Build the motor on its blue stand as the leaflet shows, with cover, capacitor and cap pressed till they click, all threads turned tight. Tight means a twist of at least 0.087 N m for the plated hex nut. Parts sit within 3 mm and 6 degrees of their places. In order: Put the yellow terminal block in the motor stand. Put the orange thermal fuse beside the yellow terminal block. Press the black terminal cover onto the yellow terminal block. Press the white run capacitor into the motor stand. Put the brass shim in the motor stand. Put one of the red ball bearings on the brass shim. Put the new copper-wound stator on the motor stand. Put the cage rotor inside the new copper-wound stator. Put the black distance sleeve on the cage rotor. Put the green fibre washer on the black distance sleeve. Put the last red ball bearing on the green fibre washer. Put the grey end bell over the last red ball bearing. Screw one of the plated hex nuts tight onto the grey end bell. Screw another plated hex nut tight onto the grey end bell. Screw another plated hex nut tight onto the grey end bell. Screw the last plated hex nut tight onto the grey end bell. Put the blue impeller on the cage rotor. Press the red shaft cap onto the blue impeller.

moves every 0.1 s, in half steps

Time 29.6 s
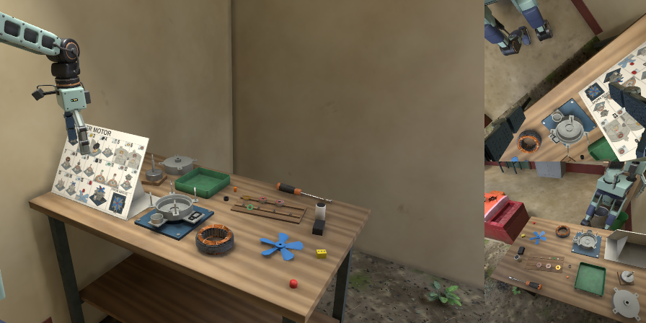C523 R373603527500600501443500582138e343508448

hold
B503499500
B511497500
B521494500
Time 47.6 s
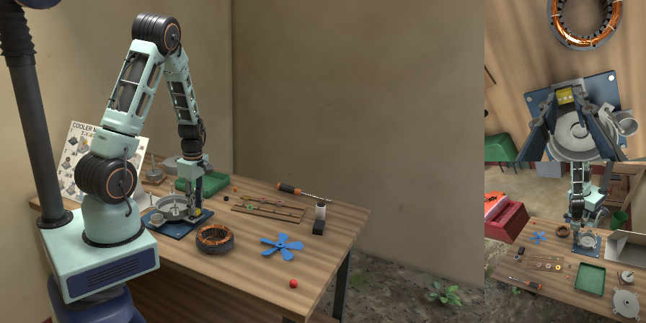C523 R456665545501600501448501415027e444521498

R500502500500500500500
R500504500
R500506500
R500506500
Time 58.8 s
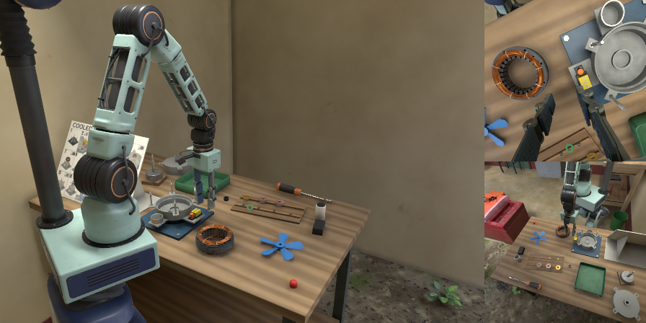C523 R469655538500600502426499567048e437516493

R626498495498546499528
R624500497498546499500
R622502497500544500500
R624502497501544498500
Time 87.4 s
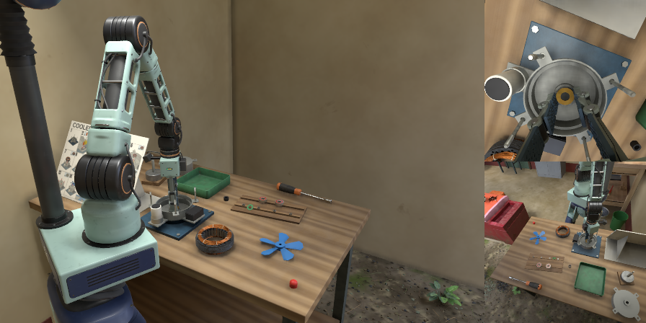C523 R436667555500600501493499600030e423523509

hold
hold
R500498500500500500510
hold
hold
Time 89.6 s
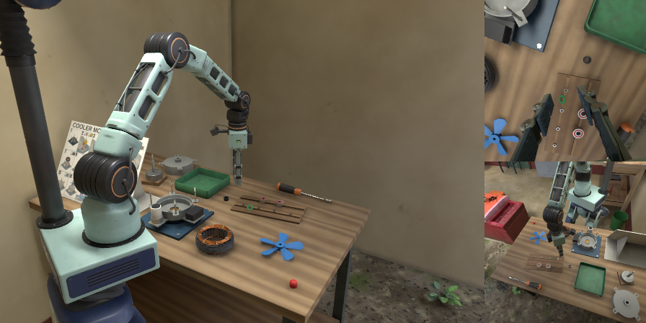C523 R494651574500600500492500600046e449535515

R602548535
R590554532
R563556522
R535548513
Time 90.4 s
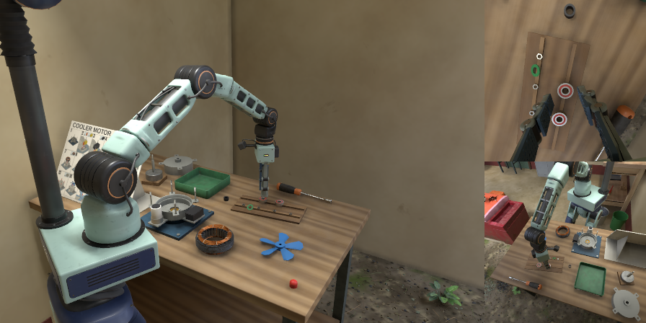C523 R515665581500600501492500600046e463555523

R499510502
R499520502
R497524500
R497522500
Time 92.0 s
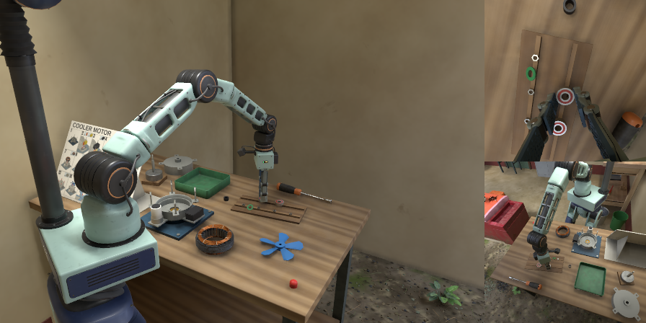C523 R515672581501600501492499600031e464558525

hold
hold
R492478497
R480456493
R450438484
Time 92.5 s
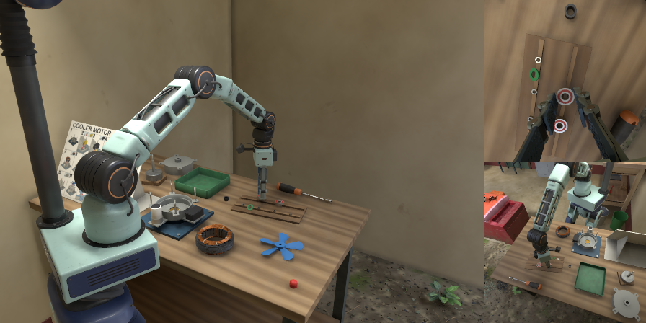C523 R513667581501600501492499600031e462554523

R419436472
R401438467
R394442462
R394450462
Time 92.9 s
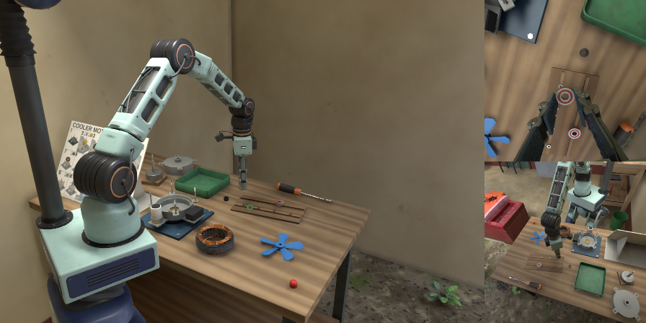C523 R493654574501600502492499600031e448535515

R390452462
R387458462
R386464461
R381474460
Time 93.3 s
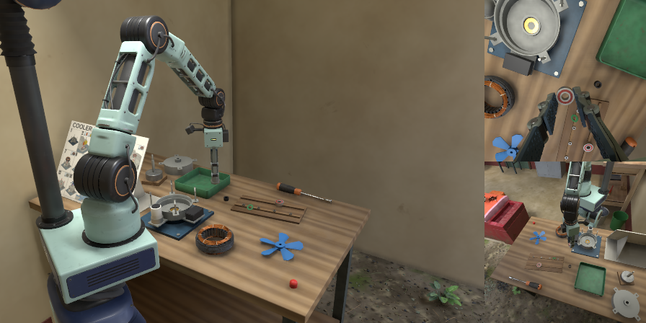C523 R468645566501600502492499600031e434521504

R383482462
R384502460
R390524462
R417560471
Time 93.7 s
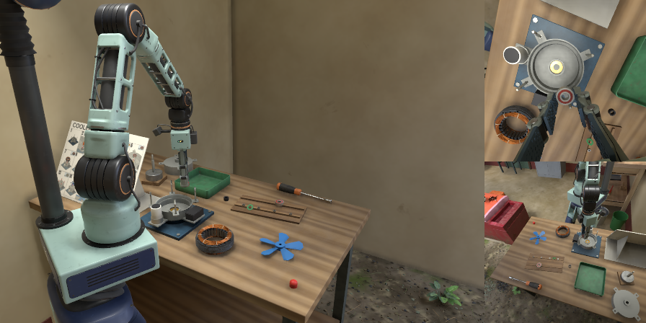C523 R443645557501600501492499600031e423515496

R447588482
R476584493
R492562497
R498534499
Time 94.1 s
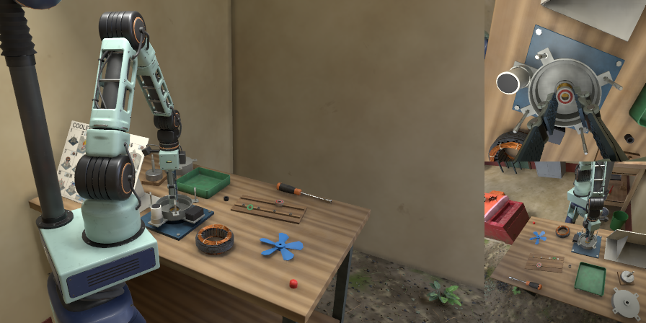C523 R436662555500600500492500600031e423520506

hold
hold
hold
hold
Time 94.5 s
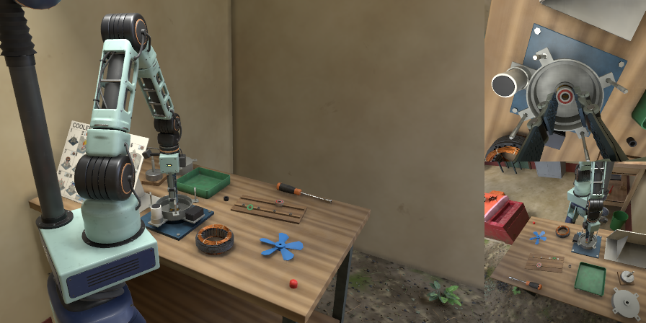C523 R436663555500600501492499600031e423521506

R500504500
R501506498
R503510500
R500512500
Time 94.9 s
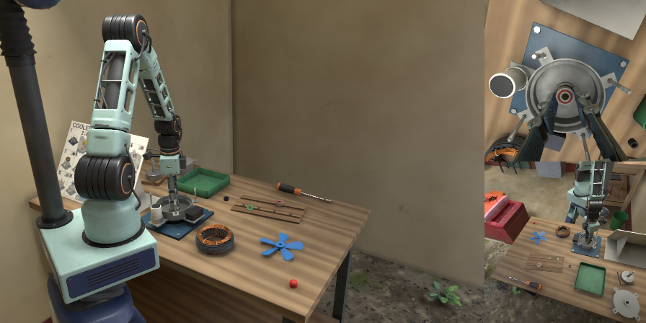C523 R436665554500600501492499600031e423522507

R500512500
R500510500
R500508500
hold
hold
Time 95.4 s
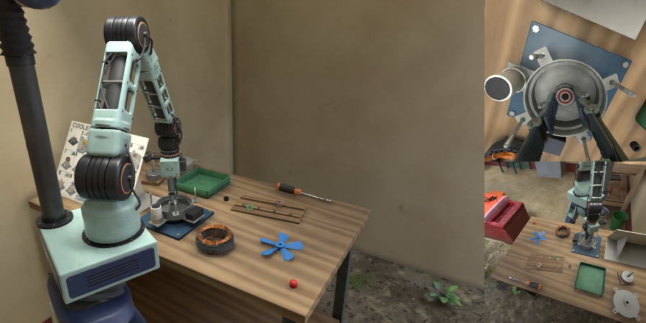C523 R436667555500600501492499600030e424523509

R500500500500500500510
R500500500500500500509
hold
hold
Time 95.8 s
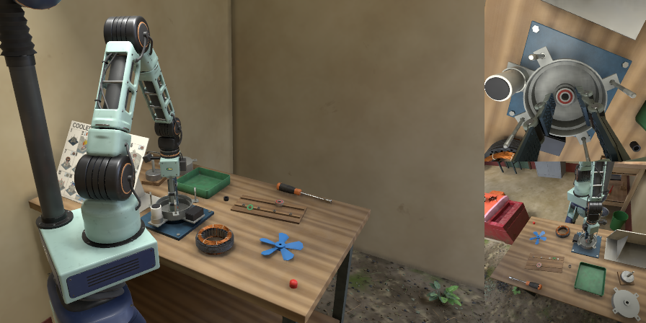C523 R436667555500600501492499600040e424523509

hold
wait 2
R500474500
R500444500
R506414495
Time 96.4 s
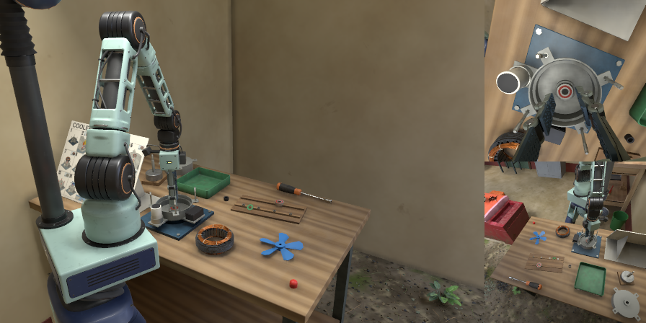C523 R436659554500600501492499600040e423520504

R516404484500498500540
R543426457500494500540
R569462429500492500540
R582502418497490500540
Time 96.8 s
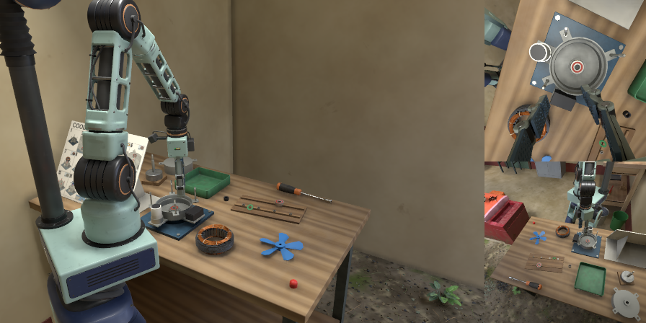C523 R445646545500600502488498599060e423512488

R583526414497488500540
R581542415498490499540
R579550419498490499540
R575556421498490499536
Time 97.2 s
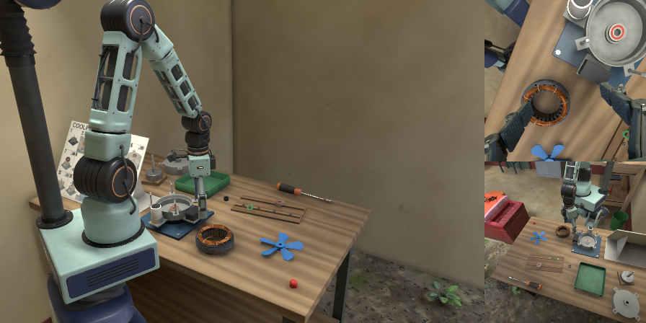C523 R465655525500600501479499598123e431512486

R568558428498492499500
R551552445498494499500
R531542466498496499500
R516522484500498497500
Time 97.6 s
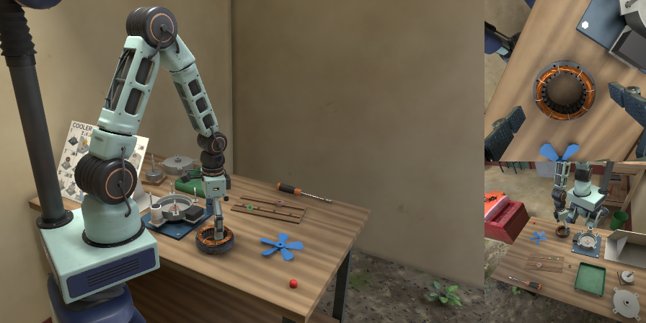C523 R475666514500600500475500597138e443517490

R505506496
hold
hold
R499514502
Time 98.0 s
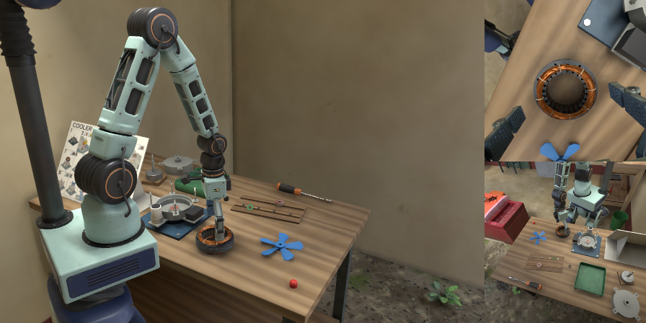C523 R475666514501600500475500597138e444517490

R496528502
R497532500
R498530499
R500524500
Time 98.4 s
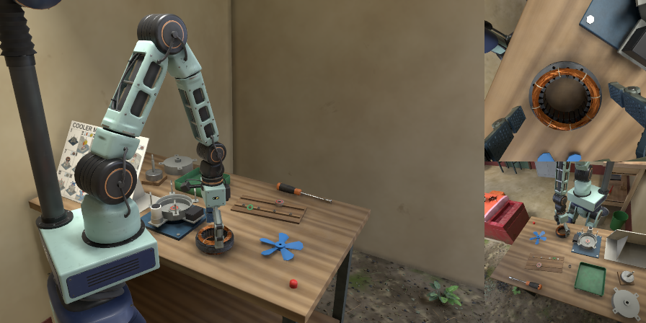C523 R474673514501600500475500597138e448521495

R502516501
R500508500
R500504500
hold
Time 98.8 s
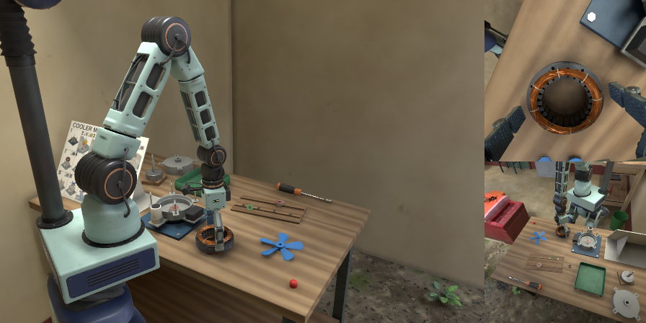C523 R474675514501600500475500597138e450522496

hold
R500500500500500500473
hold
hold
hold
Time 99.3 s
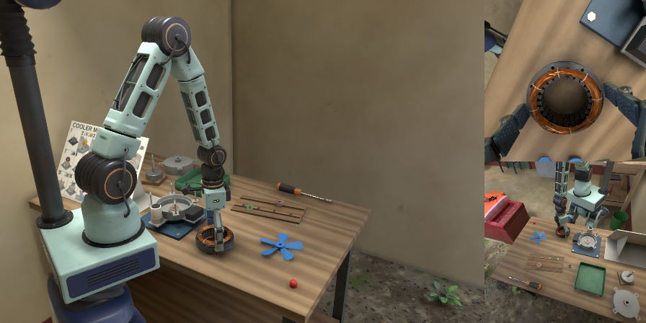C523 R474675514501600500475500597121e450522496

hold
hold
hold
hold
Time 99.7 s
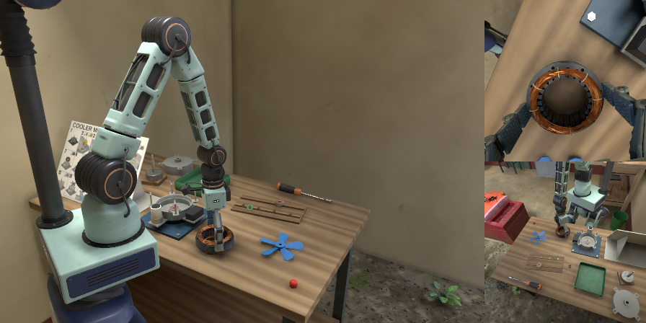C523 R474675514501600500475500597120e450522496

R499476502
R495450504502498501500
R487420515500490500500
R477398526500484500500
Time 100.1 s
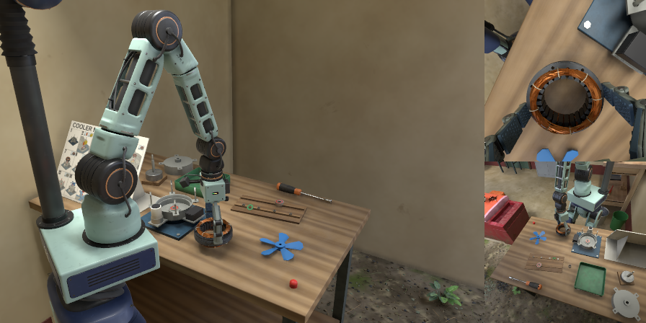C523 R473666515500600500472500596120e443517491

R466398542501476498500
R454412551501470498500
R445426557500466500500
R442432565500464500500
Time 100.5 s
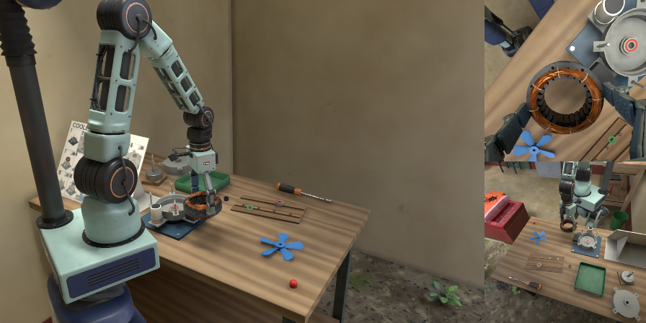C523 R465650524501600500455500589120e430510480

R438442567503460500500
R436450570503458500500
R432462569502458501500
R432474572502458501500
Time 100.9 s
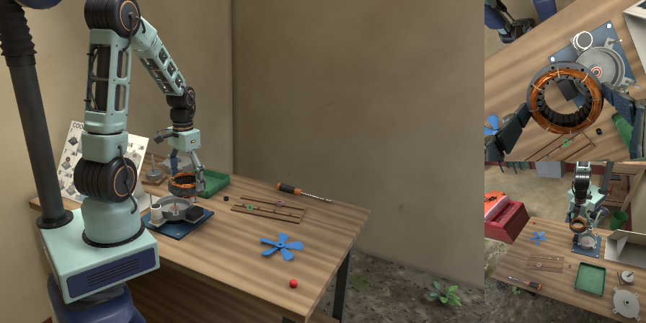C523 R449638541501600500427501568120e425510480

R433500570502458501500
R438528564500462500500
R458560542500476500500e503528573
R483578517502488501500e508532569
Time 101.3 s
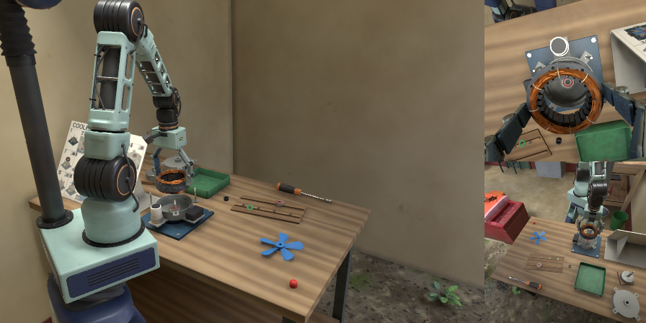C523 R436645554501600500412501547120e425514493

R496574502e509530557
R501552498e508524540
R501522498
hold
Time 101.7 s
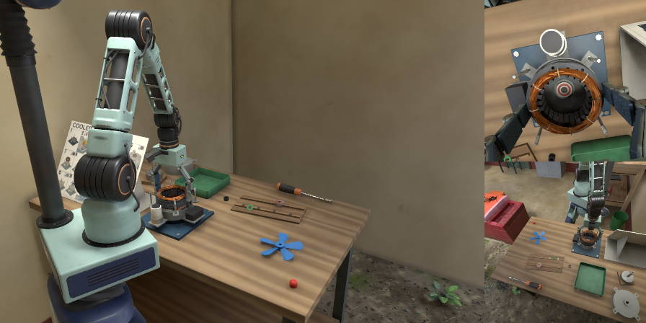C523 R436659555501600500411500545120e427519503

R501490498
hold
hold
R501496498
R501502498501500498500
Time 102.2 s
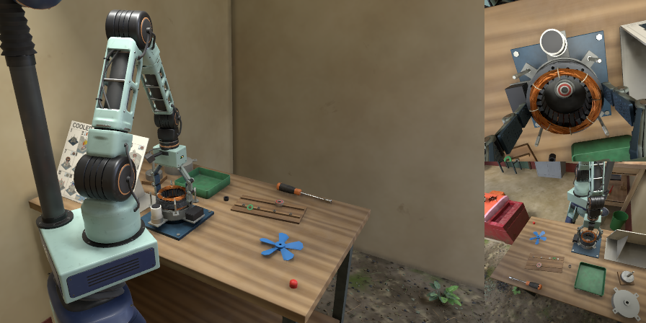C523 R436659555501600501411500545120e427519503

R500504497
R500502497
R501502498
R501502498
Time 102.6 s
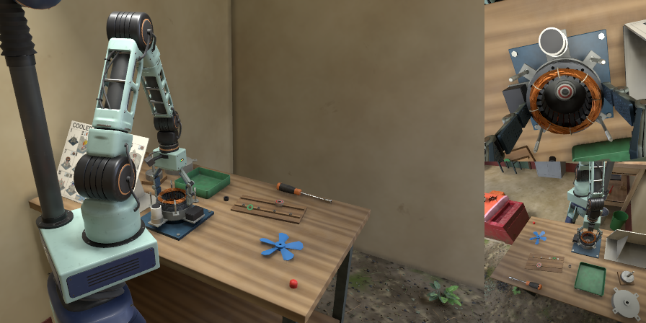C523 R436662555501600501411501545120e427520504

R498502499
R498502499
R500502500
hold
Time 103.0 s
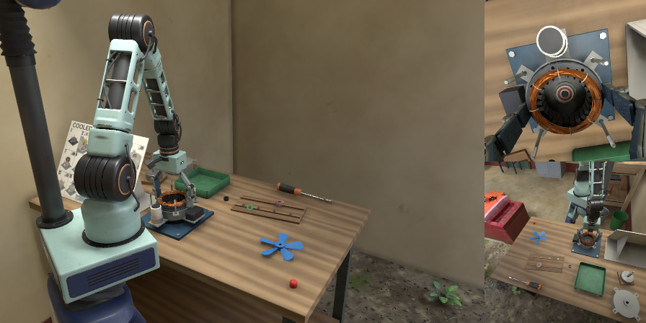C523 R436664555501600501411500545120e428521506

R500490500
hold
hold
R500492497
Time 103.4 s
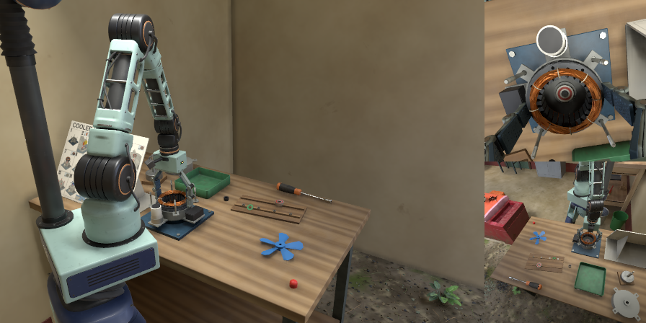C523 R436664555501600501411501545120e427521506

hold
hold
R500500500500500500510
hold
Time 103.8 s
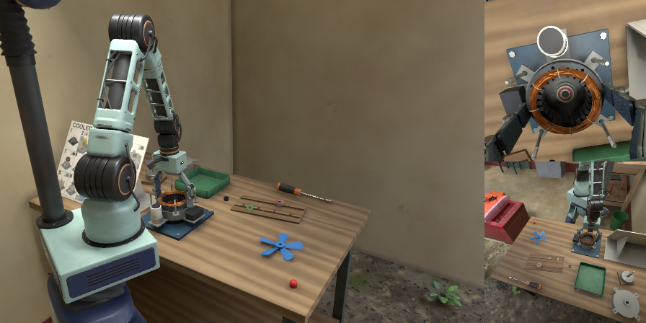C523 R436664555501600501411500545120e428521506

hold
R500498500
hold
hold
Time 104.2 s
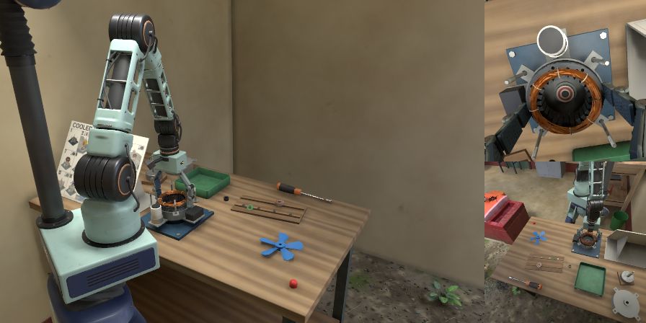C523 R436664555501600501411500545122e428521506

hold
hold
hold
hold
R500476500
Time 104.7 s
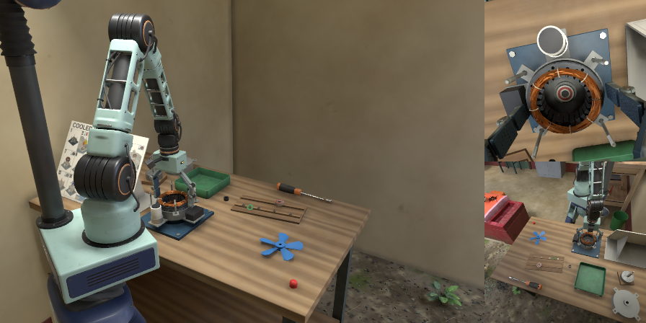C523 R436664555501600501411501545130e427521506

R500448500
R500424500
R500412500
R499404502
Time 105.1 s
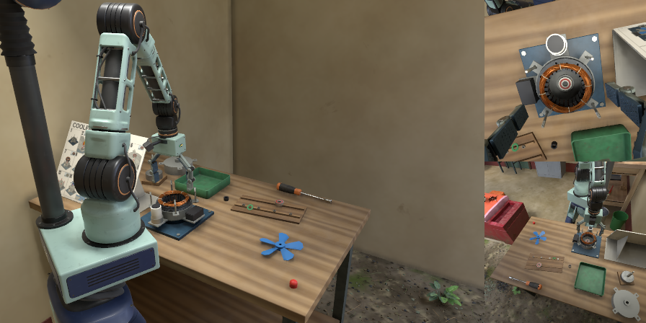C523 R436646555501600502411500545130e425515495

R498402503
R496406509
R494408515500500500460
R489410526499500502460
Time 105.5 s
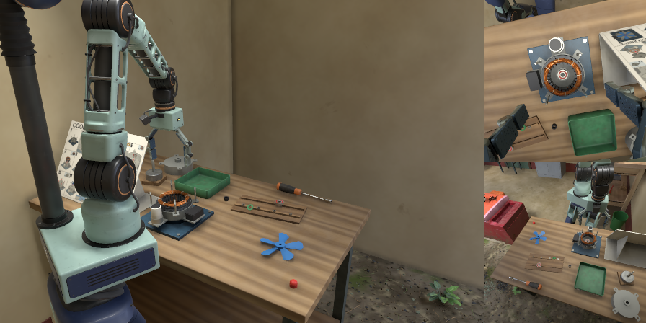C523 R435628556501600502411500545129e422510482

R482414539499500502460
R476428554497500500460
R472442568498498499460
R466464579500498500460
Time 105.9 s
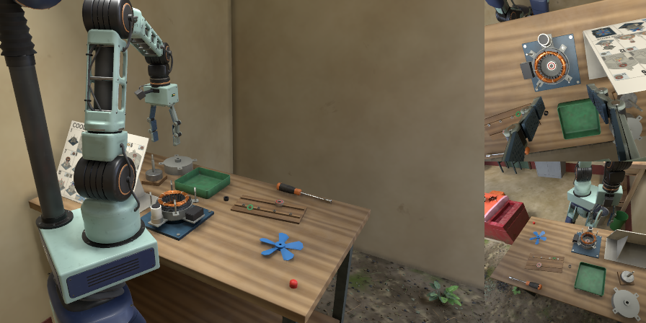C523 R429610570501600501410501544071e421511485

R462482586500500500460
R459502589500498500468
R458516591
R462526586
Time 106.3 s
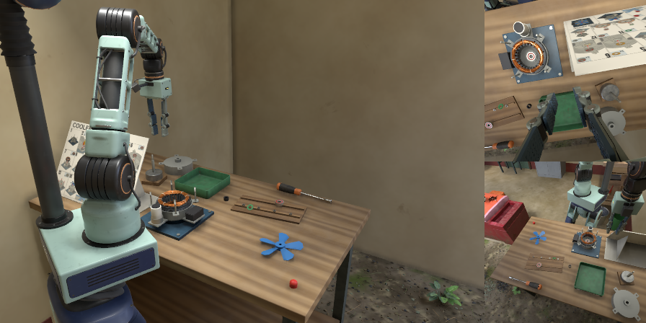C523 R420610589501600500410501544032e421518501

R463534584502500501500
R462540581
R464544580502498501500
R466550576
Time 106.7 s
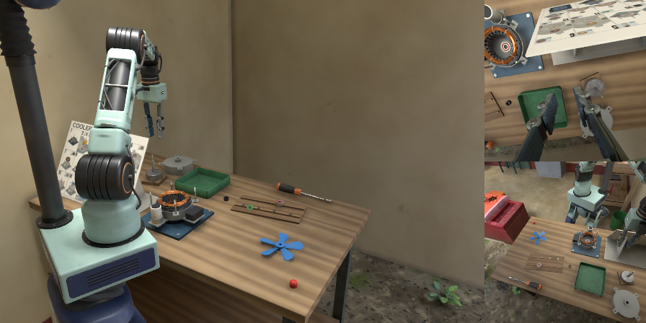C523 R412619606501600500410501543032e419530519

R467554575
R468556573
R468560573
R469566569
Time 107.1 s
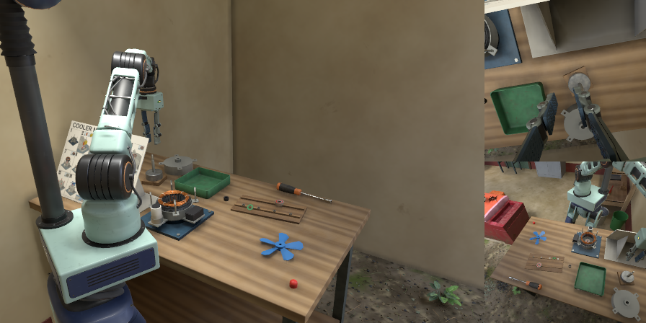C523 R405632622500600500410500543032e415548534

R473568562
R481560545
R489546529
R494524515
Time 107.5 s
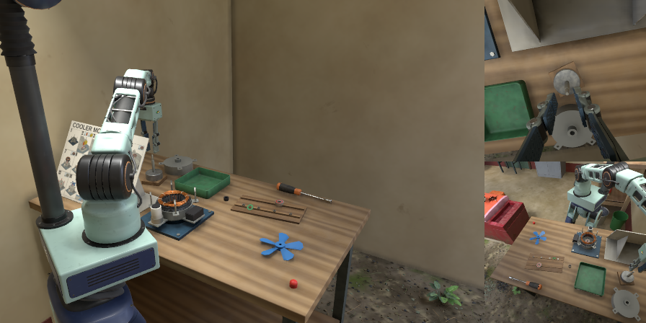C523 R402643630500600500410500543032e411567543

hold
R500500500
hold
R500504500
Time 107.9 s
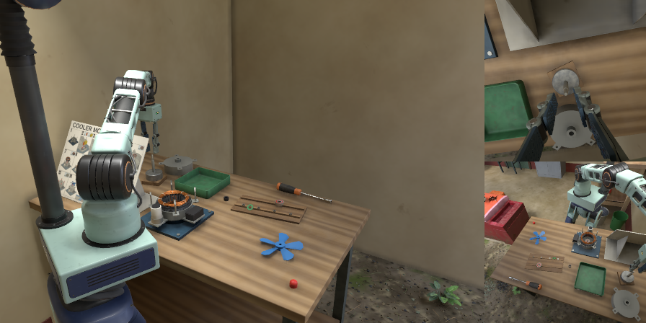C523 R401644631500600501410500543032e411568543

R500526503
R500548503
R500560503
R499556502
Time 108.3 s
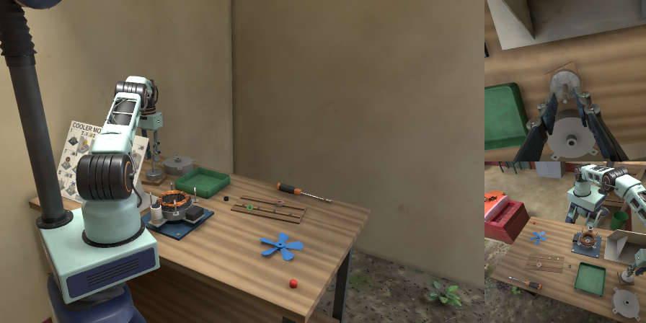C523 R402654631500600501410500543032e411571545

R500544500
R500528500
R500514500
R500508500
